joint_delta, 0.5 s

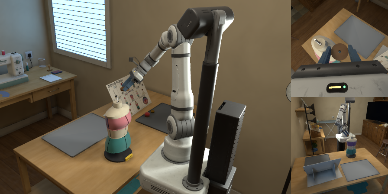R joints 39 7 120 53 60 -112, 484 -148 405, 50 48 -72, 67 -74 -3, 50. Torso joints 599. Base. Camera -305 964 977, 46 -78 -42, -86 -52 4

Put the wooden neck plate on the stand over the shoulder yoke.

R422441552502547445496 B500500500
